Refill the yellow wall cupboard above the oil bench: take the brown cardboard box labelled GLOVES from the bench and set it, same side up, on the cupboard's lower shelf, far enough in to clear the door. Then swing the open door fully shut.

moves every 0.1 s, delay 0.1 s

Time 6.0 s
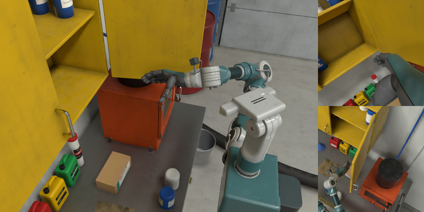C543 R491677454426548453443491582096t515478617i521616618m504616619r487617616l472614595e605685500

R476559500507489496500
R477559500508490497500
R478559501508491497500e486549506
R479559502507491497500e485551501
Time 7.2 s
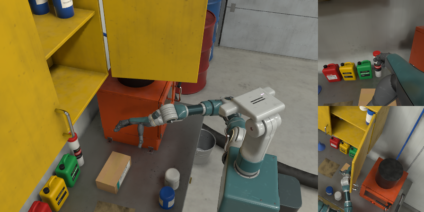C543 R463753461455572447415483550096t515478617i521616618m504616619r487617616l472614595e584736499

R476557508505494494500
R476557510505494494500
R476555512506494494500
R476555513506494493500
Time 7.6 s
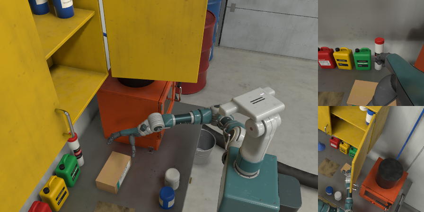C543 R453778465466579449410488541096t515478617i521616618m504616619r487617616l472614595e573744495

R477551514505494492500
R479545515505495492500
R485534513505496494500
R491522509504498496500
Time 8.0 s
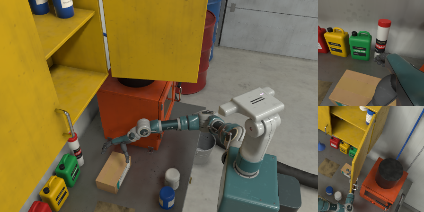C543 R444796471478585451406495533096t515478617i521616618m504616619r487617616l472614595e560749489

R496511505502499498500
hold
hold
R501499498
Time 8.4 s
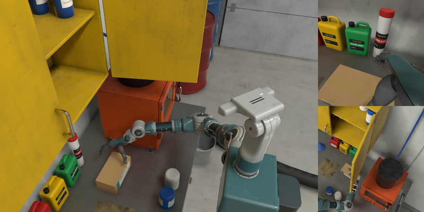C543 R442800473482586453405497532096t515478617i521616618m504616619r487617616l472614595e557749488

hold
hold
R501499497
hold
hold
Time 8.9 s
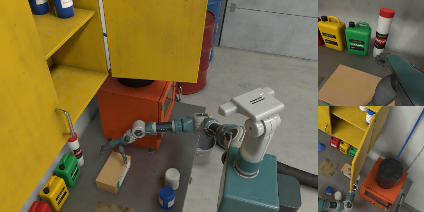C543 R443801473481586453405497532096t515478617i521616618m504616619r487617616l472614595e557749488

R501500498
R501507495
R501515493
R500521492
R500523493
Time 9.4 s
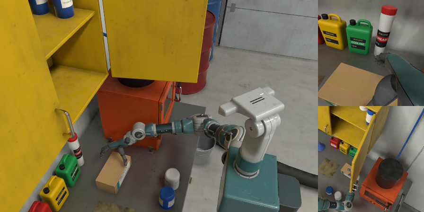C543 R442806471481586453405497532096t515478617i521616618m504617619r487617616l472614595e557752486

R500521493
R501516496
R501508497
R501503498
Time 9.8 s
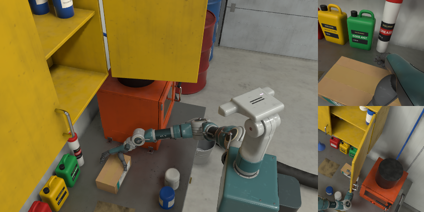C543 R442813469482586453405497532096t515477617i521616618m504617619r487617616l472614595e556754484

hold
hold
Ri500498502m500498502r500496502l500498502
Ri500495503m500496503r500494504l500495504
Ri500494503m500496503r500494503l500499500
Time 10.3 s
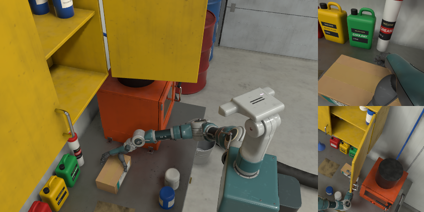C543 R442813469481586453405497532096t516477617i521614620m504615621r487614618l472613596e555754484

Ri500493504m500495503r500494503l500501499
Rm500495503r500494503
Ri500495503m500495503
Ri500494502m500495502r500496501
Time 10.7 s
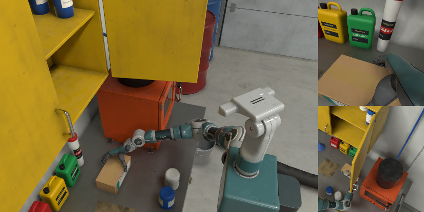C543 R442814469481586453405497532096t516477617i521608623m504609624r488608621l472614595e555754484

Ri500497501m500494501r500495500
Ri500499500m500494500
Rt499500500i500501500m500495500r500495500
Rm500495500r500495500
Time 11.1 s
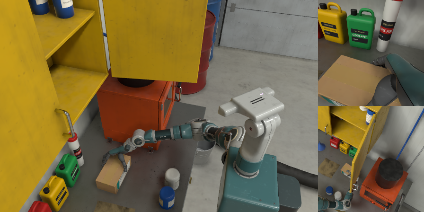C543 R442813469481586453405497532096t516477617i521606624m504602625r488602622l472614595e555754484

Rm500495500r500495500
Rt499504502i500497501m500499500r500499500
R501499498t500514506i500491503m500496501r500497501
Rt500525507i499486504m500493501r500496501l500499501
Rt500527507i499484504m500491501r500495501
Rt499524505m500490500
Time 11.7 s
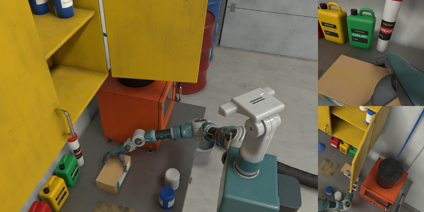C543 R443813469482586453405497532096t517483621i521605624m504601626r487601621l472613596e555754484

Rt498521504i499482504m500488500r500493501l500499501
Rt497521504
Rr501493501
hold
R500499499
R500494499t496520504l500498501
R500486498
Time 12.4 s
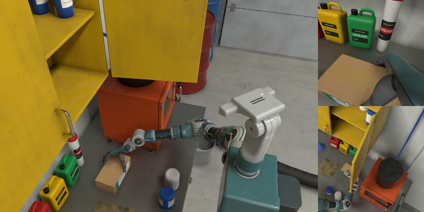C543 R442813469482587453405497531096t517483621i521604625m504601625r487601622l472612597e555754484

R500473498
R501462498l500498502
R501456499t496519503
R500454499
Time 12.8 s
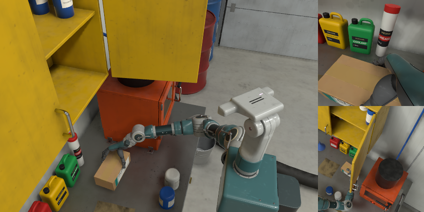C543 R442800469481587453405497532096t516483621i521604625m503601625r487601622l472611597e557749488

R500457499m501488500l500499500
R500461499i500483504l500493505
R501471498
R501480499t494518503r501493501l501493505
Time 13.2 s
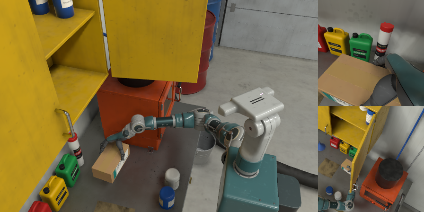C543 R442784469481587453405497532096t517483620i521604625m504600625r487600622l471609599e558744492

R501490498l501496503
hold
hold
Rt492519503m501490500
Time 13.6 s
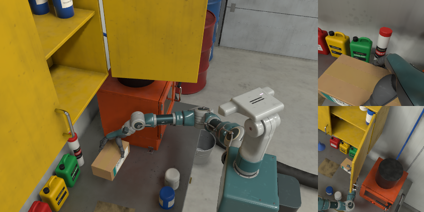C543 R442782469481586453405497532096t518482620i521603625m504600626r487599622l472608600e558743492

R501498498
R499492494
R496485489501499500500t491518503
R492475480502499499500
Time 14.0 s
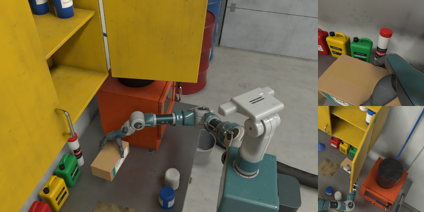C543 R441779468482587454405497531096t517482621i521603625m504600626r487599622l472608600e556742492

R489466472502500498500
R488458464502502498500
R490455459502503498500t491518503l501497502
R493454455502505498500
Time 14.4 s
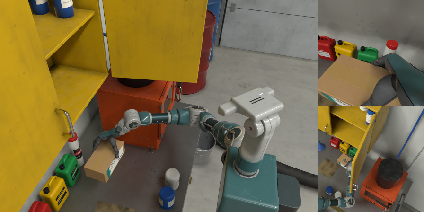C543 R437764454483588456406499533096t516481620i521603625m504600626r488599622l472609600e547739490

R496454454502507499500
R499454454501509499500
R502455454501510498500
R506455454501512498500e464488479
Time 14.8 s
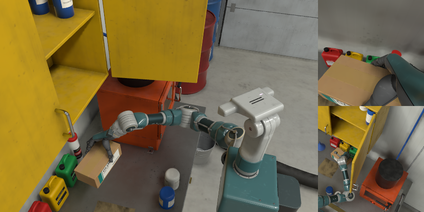C543 R436743433480590461412500547096t514481620i521603625m504599626r488599622l472609599e534734485

R510455454501514499500t494517503i500485503
R513453456501517499500
R517453458500518499500e464465478
R520454464500518500500e470449484
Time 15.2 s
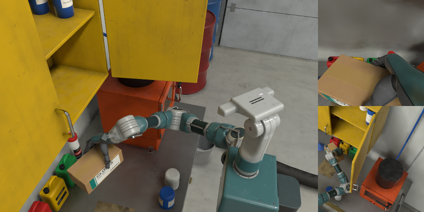C543 R441727418473590467424501565096t514482620i521602625m504600626r488599622l472609599e518725474

R521457471501518500500t495517503l500497502e477440488
R520461479501516499500e484443489
R519465485501515499500
R520465489500515499500e496446491
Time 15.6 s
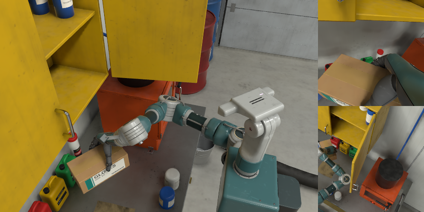C543 R450709408465591476444500583096t515482620i521602625m504600626r488599622l472609599e511703469

R523462492500516499500e507425494
R527455501501519500500e520412495
R530452507501521500500t496517503r500493501l501497502e529415493
R529450516501521500500e537424493
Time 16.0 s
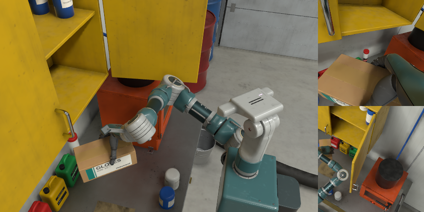C543 R459694409460591486465499594096t515482620i521602625m504600626r488599622l472609599e517669466

R527450524501521500500e543434494
R523453533501520501500e546447497
R518455538501519501500e545458498
R513459543502518502500e540468498
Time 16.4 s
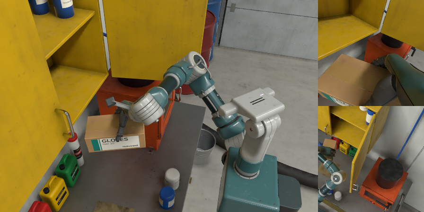C543 R469672426457590501497497600096t516483620i521602625m504600626r487599622l472609599e536646465

R508462545502518502500e534475497
R502469542501517503500e529478493
R498475536501514503500e524480489
R496483526501511503500e517485488
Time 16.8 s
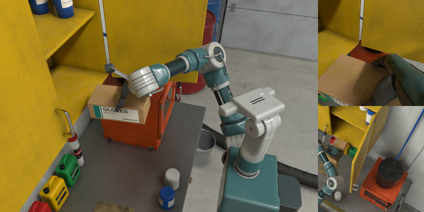C543 R469662442455589511518497598096t516483620i521602625m504600626r487599622l472609599e549636462

R497489516501507503500e510490490
R498494506e505495495
Rm500489501l500498501
hold
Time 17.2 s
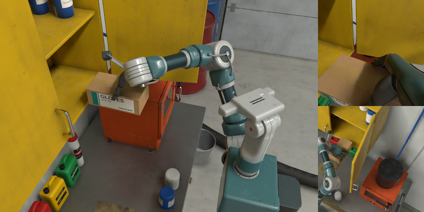C543 R468659447454588514524497597096t516483620i521602625m504600626r487599622l472609599e552633459

R502499498
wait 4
Rt493517503i501485503l501498501
hold
hold
R496500502
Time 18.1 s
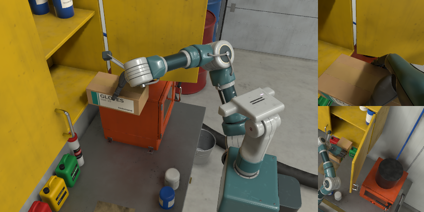C543 R468659447454588515524496597096t517482620i521602625m504599626r487599622l472609599e552633459

R490501508
R480503515
R473505520500499499500t492517503r501493501l501499501
R469506522
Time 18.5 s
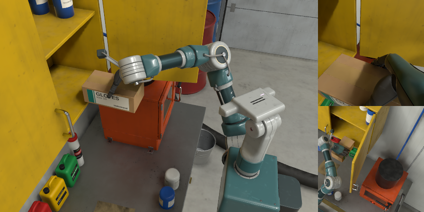C543 R458661455455588514523496597096t516482620i521602625m504599626r488599622l473609599e547636460

R469505522500499500500
R471504519
R472504516500499501500
R472503512
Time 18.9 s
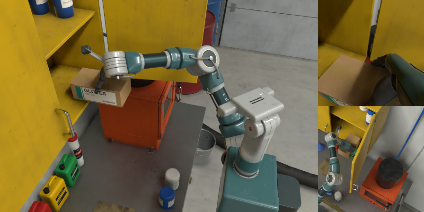C543 R445664463455588513522497597096t515482620i521602625m504600626r488599622l473609599e538640459

R473503509
R474503507501500501500m501489500l499499501
R477504506
R481504504
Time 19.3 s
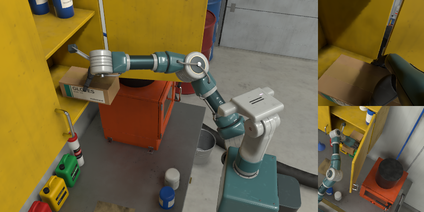C543 R433666467455588513522497597096t515482620i521602625m504600626r488599622l472610599e529645455

R486503503t495516503
R491502501
R494502500
R497500499500500500500t496516503
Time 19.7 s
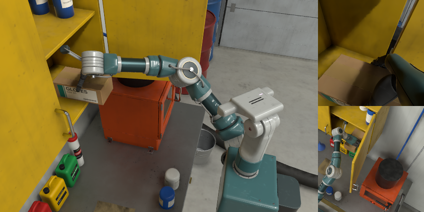C543 R429667468455588513522497597096t515482620i521602625m504600626r488599622l472610599e525647452

R500499498
hold
hold
R502500498t498512503i500489502m500492500r500494501l499499501
Rt499504501i500496501m500497500r500498500l500499500
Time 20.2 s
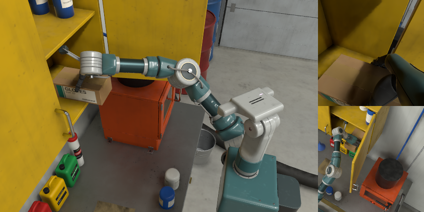C543 R429668468455588513522497597096t515482620i521602625m504600626r488600622l472610599e524648452

Rt500499500i500501500m500501500r500501500l500501500
R501499498t499499499i500501500m500501500r500501500l500502499
Rt498499499i500501500m500502500r500502500l500502499
Rt499499499i501500500m500502500r500502500l500503498
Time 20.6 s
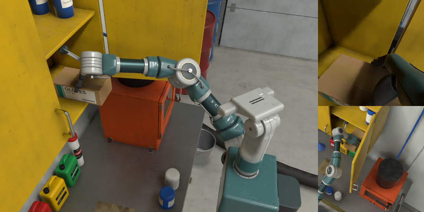C543 R429668468455588513522497597096t516479619i521605624m504602626r487601622l472611598e524648452

Rt500497498i500505497m500508498r500508498l500504496
Rt503490493i500516490m500515492r500514494l500506495
Rt499490492i500517488m500514492l500504496
Rt497495496i500511492m500510494r500509495l499504497
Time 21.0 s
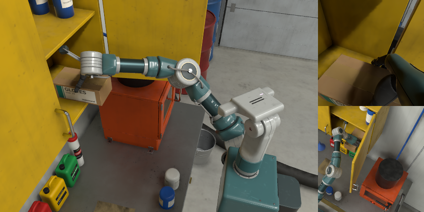C543 R429668468455588513522497597096t517470613i521617617m504615620r487614617l472615594e524648452

R503500498t498501500i500502498r500506496
R509499497t500504503
R517499495500499501500t501504503e514492509
R529498491i500499501e525487515
